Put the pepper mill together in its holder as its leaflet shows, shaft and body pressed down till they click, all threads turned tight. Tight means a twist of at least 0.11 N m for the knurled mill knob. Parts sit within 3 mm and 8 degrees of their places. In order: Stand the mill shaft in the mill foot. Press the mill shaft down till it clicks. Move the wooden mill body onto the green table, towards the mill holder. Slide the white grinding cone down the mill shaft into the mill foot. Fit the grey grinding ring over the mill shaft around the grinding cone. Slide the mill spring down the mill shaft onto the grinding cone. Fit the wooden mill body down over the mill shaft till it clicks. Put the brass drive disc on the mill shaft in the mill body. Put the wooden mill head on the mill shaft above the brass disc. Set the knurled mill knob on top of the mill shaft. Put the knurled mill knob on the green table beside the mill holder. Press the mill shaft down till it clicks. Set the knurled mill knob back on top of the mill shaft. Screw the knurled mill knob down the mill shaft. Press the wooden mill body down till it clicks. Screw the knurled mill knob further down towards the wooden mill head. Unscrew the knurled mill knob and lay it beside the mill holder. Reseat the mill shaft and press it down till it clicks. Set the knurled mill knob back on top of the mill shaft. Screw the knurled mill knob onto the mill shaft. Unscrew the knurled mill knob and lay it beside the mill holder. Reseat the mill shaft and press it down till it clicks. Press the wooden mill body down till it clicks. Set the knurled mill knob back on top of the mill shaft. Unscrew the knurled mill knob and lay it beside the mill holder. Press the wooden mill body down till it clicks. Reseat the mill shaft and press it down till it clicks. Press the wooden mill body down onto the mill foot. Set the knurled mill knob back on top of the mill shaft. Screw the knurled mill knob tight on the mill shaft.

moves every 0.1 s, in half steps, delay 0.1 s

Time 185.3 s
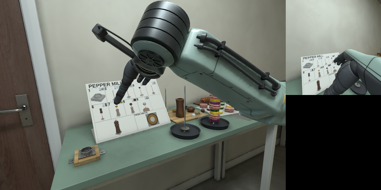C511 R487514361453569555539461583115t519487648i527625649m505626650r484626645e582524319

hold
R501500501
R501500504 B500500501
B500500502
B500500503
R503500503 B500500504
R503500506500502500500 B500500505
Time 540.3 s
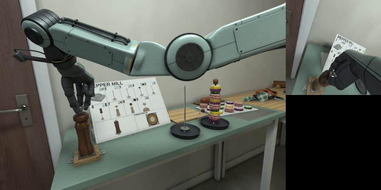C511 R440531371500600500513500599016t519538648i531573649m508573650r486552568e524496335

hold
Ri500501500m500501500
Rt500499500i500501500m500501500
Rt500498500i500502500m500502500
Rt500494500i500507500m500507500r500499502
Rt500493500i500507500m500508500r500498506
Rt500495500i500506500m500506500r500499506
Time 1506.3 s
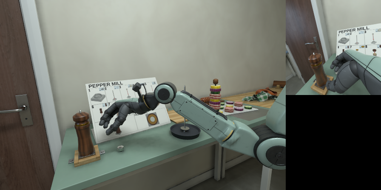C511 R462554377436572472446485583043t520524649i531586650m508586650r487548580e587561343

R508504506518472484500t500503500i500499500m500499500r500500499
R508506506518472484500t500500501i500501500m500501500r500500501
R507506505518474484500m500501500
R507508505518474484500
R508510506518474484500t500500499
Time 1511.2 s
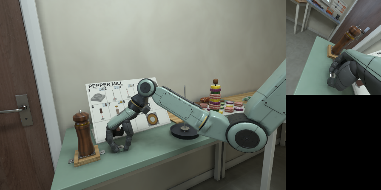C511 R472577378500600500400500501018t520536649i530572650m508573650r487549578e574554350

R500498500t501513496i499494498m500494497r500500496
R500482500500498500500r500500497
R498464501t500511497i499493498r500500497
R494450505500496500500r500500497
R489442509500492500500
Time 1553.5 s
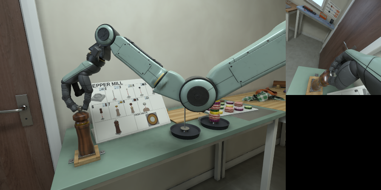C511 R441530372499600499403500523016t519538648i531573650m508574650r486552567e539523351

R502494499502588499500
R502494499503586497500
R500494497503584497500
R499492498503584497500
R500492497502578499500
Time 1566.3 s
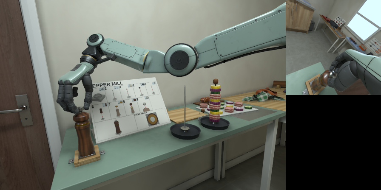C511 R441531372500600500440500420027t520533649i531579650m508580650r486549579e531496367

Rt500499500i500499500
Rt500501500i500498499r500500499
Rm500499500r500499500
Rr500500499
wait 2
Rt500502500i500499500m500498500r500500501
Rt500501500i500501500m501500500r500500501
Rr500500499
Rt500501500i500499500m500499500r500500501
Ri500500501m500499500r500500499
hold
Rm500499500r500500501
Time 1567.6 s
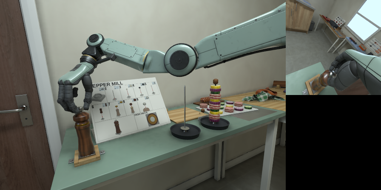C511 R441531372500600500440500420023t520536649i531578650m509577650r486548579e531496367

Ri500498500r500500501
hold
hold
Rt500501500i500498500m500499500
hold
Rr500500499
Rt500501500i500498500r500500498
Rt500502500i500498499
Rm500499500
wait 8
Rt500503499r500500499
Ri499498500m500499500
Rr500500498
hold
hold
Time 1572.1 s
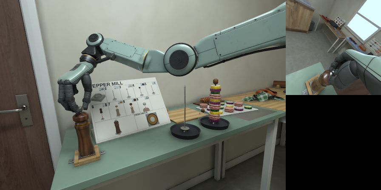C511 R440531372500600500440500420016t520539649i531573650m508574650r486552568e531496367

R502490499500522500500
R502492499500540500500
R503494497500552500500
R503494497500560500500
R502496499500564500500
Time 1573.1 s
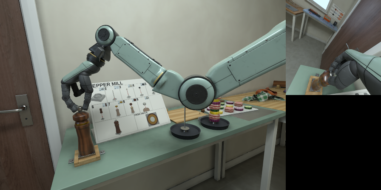C511 R441531372500600499401500515016t520539648i531573650m508574650r486552567e539523351

R502494499502586499500
R502494499503586497500
R500494497503584497500
R499492498503584497500
R500492497502578499500
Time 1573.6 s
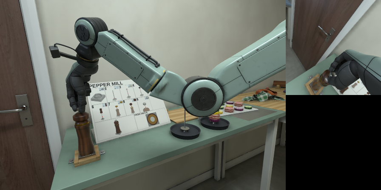C511 R441531371499600499444501583016t520539648i531573650m508574650r486552567e533517339

R502492499502566499500
R502492499503560497500
R500492500502558499500
R500492497502550499500
R502492499500542497500
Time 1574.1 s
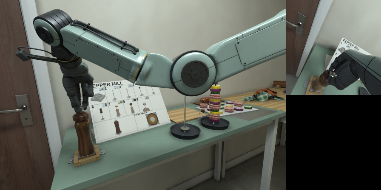C511 R440531371499600500498500600016t520539648i531573650m508574650r486552567e526503335

R503492500500528500500
R503492500500512500500
hold
hold
R503494500
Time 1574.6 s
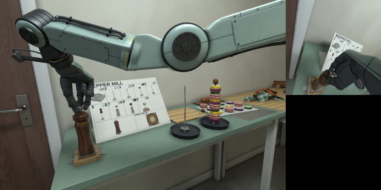C511 R440531371500600500520500598016t520539648i531573650m508574650r486552567e522491335

hold
hold
R502494499500496500500
R502496499500492500500
R502496499498492501500
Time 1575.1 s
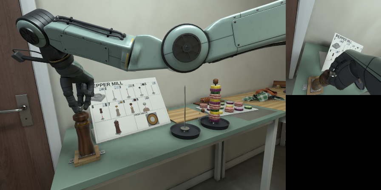C511 R440531371500600500519500598016t520539648i531573650m508574650r486552567e523492335

R503496500498494501500
R503496500500496500500
R501496502
hold
R502496499
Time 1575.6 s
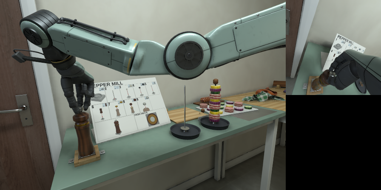C511 R440531371500600500514500599016t520539648i531573650m508573649r486552567e524495335

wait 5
Rt501513497m500494498
Rt500512497i498493498m500495498
Rt500511497i498494498
Rm499496498
Rt501510497
Ri499494498
hold
Ri499495498
Rt501509498m500497499
Rt500508498i499496499
Rt500507498m500498499
Rr500500501
Rt500506498
Ri500496499r500499502
hold
Rt500506499r500499502
hold
Rt500505499
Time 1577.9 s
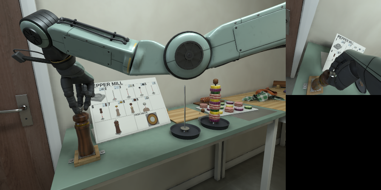C511 R440531371500600500514500599017t520537649i531574650m508574650r486550570e524495335

Ri499497499m500499500r500500501
Rt500504499r500500502
Rr500499502
Rr500499502
Ri500497499r500499502
hold
Rt500503499r500500502
hold
Ri499498499
Rt499503499r500500501
Rm500499500
Ri500498500
Rr500500501
hold
Rr500499501
hold
Rt500502500r500500501
Rm500500499
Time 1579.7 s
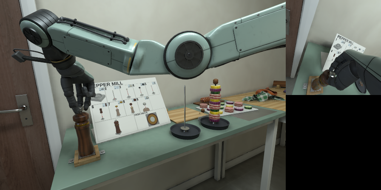C511 R440531371500600500514500599020t519536649i531575651m508575650r486549577e524495335

Rt500501500i500499500m500500499
Rt500500499i500501500m500501500r500500499
Rt500499500
Ri500501500m500501501
Rt500499500i500501500m500502500
Rt500497500i500503500m500503500
Rt500494500i500508500m500507500r500500501
Rt500493500i500508500m500507500r500500502
Rt500496500r500500503
hold
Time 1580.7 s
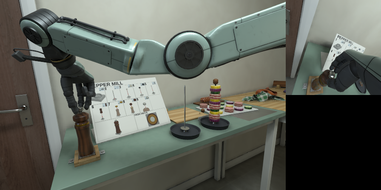C511 R441531371500600500514500599034t519529649i531583651m508583650r486549577e524495335

hold
Rr500500501
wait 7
R500500500500480500500
R500500500500460500500
R501502502500448500500
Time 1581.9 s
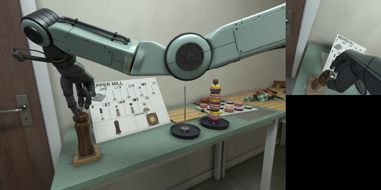C511 R440531371500600500507500600036t519529649i531584651m508584650r486549580e524498335

R501502502500440500500
R503502500500438500500
R501502502498432501500
R501502502498424501500
R501500502498420501500
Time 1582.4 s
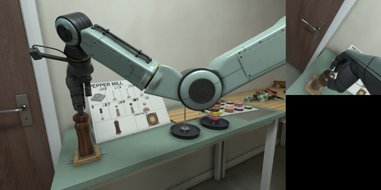C511 R441531371500600500445500583036t519529649i531584651m508584650r486549580e535519340

R501500502498418501500
R501502502498416501500
R501502502498416501500
R500502503498416501500
R500502503497418500500
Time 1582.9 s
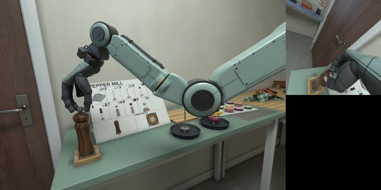C511 R441531371500600501402500518036t519529649i531584651m508584650r486549580e540522353

R500500503497418500500
R498500501497424500500
R500500500497432500500
R500500500497436500500
R500500500497440500500
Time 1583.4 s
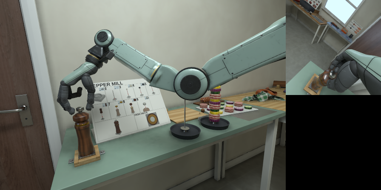C511 R441532371500600501412500453036t519529649i531584651m508584650r486549580e537513362

R500500500497446500500
R500498500499458498500
R501498502500478500500
hold
hold
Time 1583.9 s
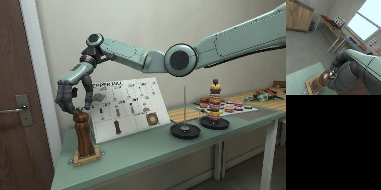C511 R440531371500600500440500420036t519529649i531584651m508584650r486549580e531496367

hold
R500500500
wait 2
Rt500504500i499495500m500496500
Rt501503499i499496499m500498499
Rt501503499i499496499m500498499r500500498
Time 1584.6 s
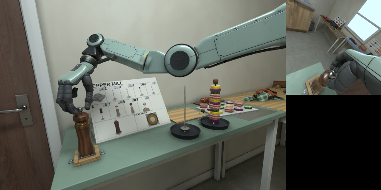C511 R441531372500600500440500420032t519531649i531582651m508582650r486549580e531497367

Rt500502500m500498500r500499500
Ri500498500r500500499
Rt500501500m500499500r500500499
Rt500499500i501500500r500500501
Rt500499500
Ri500501500
Rm500499500
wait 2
Rt500502500i500499500m500499500
Rt500501500m501500500r500500499
Rr500501500
Rt500501500r500500499
hold
Rt500499500r500499500
Rt500501500
Rr500500499
Rt500501500
hold
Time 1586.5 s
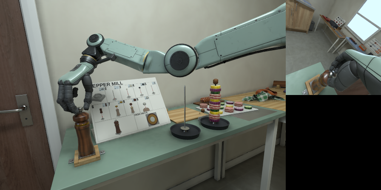C511 R441532372500600500440500420025t520535648i531578650m509579650r486548578e531497367

Rm500499500r500500501
Rt500501500i500498500m500498500
Ri500499500m499500500
Rt499500500m499500500r500500501
Rt499500500
Rm500499500r500500499
hold
Rm501500500r500501500
Rr500500501
Rt500501500r500501500
Rr500500499
hold
Rt500501500i500498500m499498500r500499501
Ri500499500m499500500
Rr501500500
Rr500500499
hold
Rm500499500r500500499
hold
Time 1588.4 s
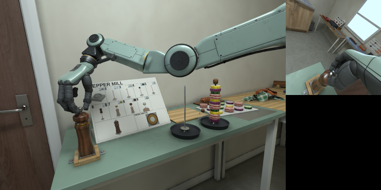C511 R441532372500600500440500420021t519536649i531576650m508577650r487548578e531497367

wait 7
Rt500502500r500500499
Ri500499500
Rr500501498
Rt500502500m500499500
hold
Ri500499500
Rt500503499i500498500m500499500r500500499
hold
hold
Rt500504499i500498499m500498499
Rr500500499
Rm500499500
R500498500t501504499r500500498
hold
hold
hold
R500496500t500506499i499497499m500498499
Rr499501498
Rt501507498m500497499r499501497
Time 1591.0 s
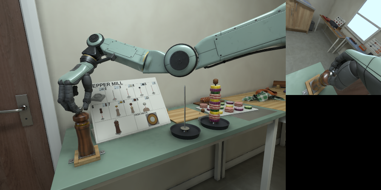C511 R441531372500600500440500420018t519538649i531575650m508575649r487550573e531496367

Rt501507498i499496499r500501497
Rt501508498r500501497
Rm500497499
Rr500501498
R500496500
Rt501509498i500495499m500496499
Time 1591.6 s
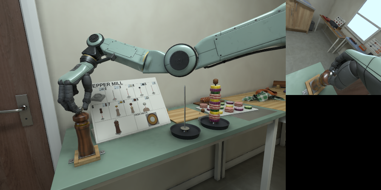C511 R440531372500600500440500420017t520539649i530575650m508575650r486552568e531496367

Rt501514496i499493498m500494498
R502494499i499492498
Rt501515496i499492498m500493497
R500492500
R500490500500502500500
R502490499500508500500
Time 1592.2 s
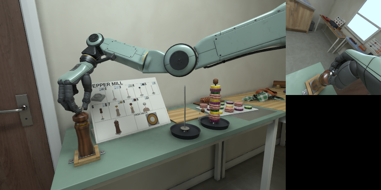C511 R440531372500600500439500420016t519539649i531574650m508574650r486552568e531496367

R502490499500522500500
R502492499500538500500
R502494499500552500500
R503494497500560500500
R503494497500564500500
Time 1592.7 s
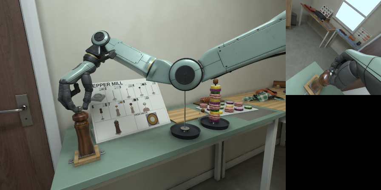C511 R440531372500600500417500445016t519539649i531574650m508574650r486552568e535507364

R503494497500572500500
R502494499502578499500
R500494497502582499500
R502494499502586499500t503515495
R502494499503586500500
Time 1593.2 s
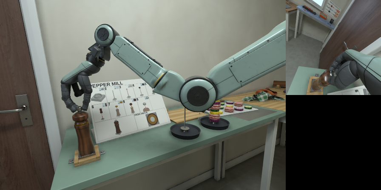C511 R441531371500600498403500523016t519539649i531574650m508574650r486552568e539523351

R500494497503586500500
R500494497503586497500
R502494499503586497500
R499492498502584499500
R499492498502578499500
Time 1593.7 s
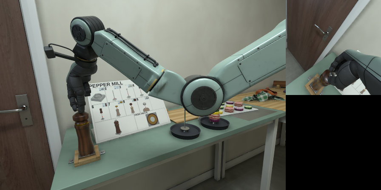C511 R440531371499600498451501587016t519539649i531574650m508574650r486552568e533517339

R502492499503568497500
R502492499503560497500
R502492499502556499500
R502492499502548499500
R501492502500542497500
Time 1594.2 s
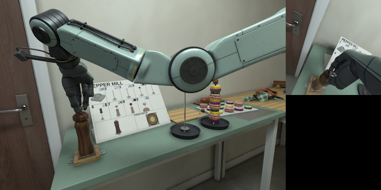C511 R440531371500600500507500600016t519539649i531574650m508574650r486552568e525499335

R503492500499530498500
R503492500
hold
hold
R502494499501496502500
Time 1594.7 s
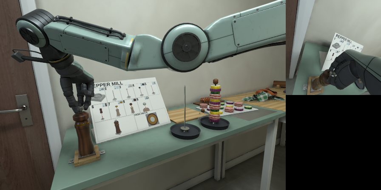C511 R440531371500600500520500598016t520539649i531574650m508574650r486552568e522491335

R503496500501492502500
R503498500500492500500
R502496499500494500500
R502496499i498491497
hold
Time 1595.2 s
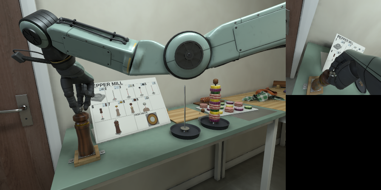C511 R440531371500600500514500599016t520539649i531574650m508574649r486552568e524496335

hold
hold
R500496500
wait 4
R503496500
hold
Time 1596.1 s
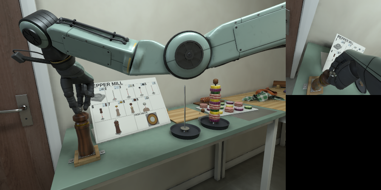C511 R440531371500600500514500599016t520539649i531574650m508574649r486552568e524496335

R502496499
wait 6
Rt502513496i499493497m500495498
Rt502512497i499493498
Rt501511497m500496499
Rt501510497i498494498
Rm500497499
Rt501510497
Rt501510498
Rt501509498
Ri499495499
Rt501508498m500498499
Rt501507498i500496499
hold
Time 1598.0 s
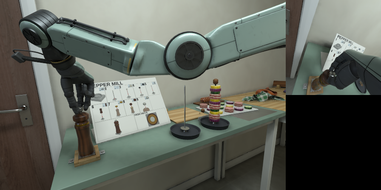C511 R440531371500600500514500599017t520538649i531574650m508574649r486552568e524496335

Rt500506498r500500501
Rr500499501
Rm500498500r500499502
hold
Rt500506499
Rt500505499i499497499m500499499r500500501
Rr500500501
Rt500504499r500499502
Rr500499502
Ri499497499m500499500r500499502
Rr500500502
Rr500500502
Rt500503499
Ri500498499
hold
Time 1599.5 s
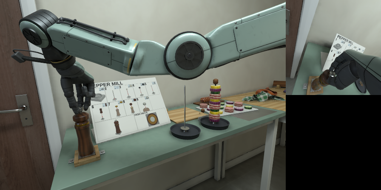C511 R440531371500600500514500599018t520537649i531575650m508574650r486550574e524496335

Rr500499501
Rm500500499
Rr500500502
hold
Rt500502499i500498500m500499500
hold
Rr500499501
Rt500503500
Rt500502500i499499500
Rt500501500i500499500m500499500r500501500
Rt500499500i500501500m500501500r500501499
hold
Rt500499500i500501500m500502500
Rt500499500i500501500
Rt500497500i500503500m500503500
Rt500493500i500507500m500506500r500500501
Ri500507500m500506500r500499502
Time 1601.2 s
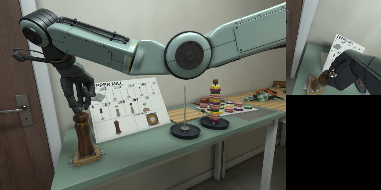C511 R441531371500600500514500599023t519535649i531577650m508577650r486549576e524496335

Rr500499503
Rm500502500
Ri499500500
Rr500500501
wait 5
R500500500500480500500
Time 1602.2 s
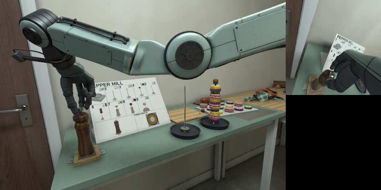C511 R441531371500600500514500599036t519529649i530584650m508584650r486548580e524496335

R500500500500458500500
R503502500500448500500
R501502502500442500500
R501502502500438500500
R501502502498432501500
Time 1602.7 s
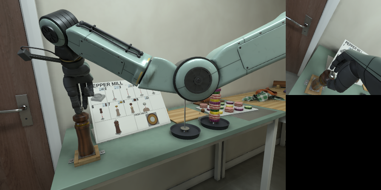C511 R441531371500600500470500595036t519529649i530584650m508584650r486548580e531514337

R501502502498424501500
R501502502500420500500
R501500502500418500500
R501502502497416500500
R501502502497416500500
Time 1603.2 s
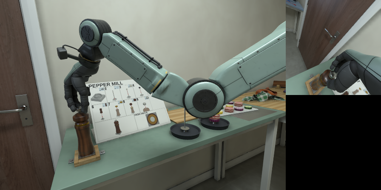C511 R441531371500600501413500549036t519529649i530584650m508584650r486548580e539523347

R500502503497416500500
R500500503497416500500
R500500503496418501500
R498500501496424501500
R500500500497432500500
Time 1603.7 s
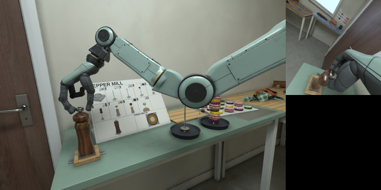C511 R441532371500600501402500478036t519529649i530584650m508584650r486548580e539518358

R500500500497436500500
R501500502497440500500
R501500502499446498500
R500498500500458500500
R500498500498478501500
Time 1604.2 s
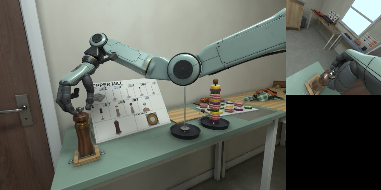C511 R441532371500600500435500424036t519529649i530584650m508584650r486548580e532498366

hold
hold
hold
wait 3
Rt500504500i500496500m500497500
Rt500503499i500498499m500499500
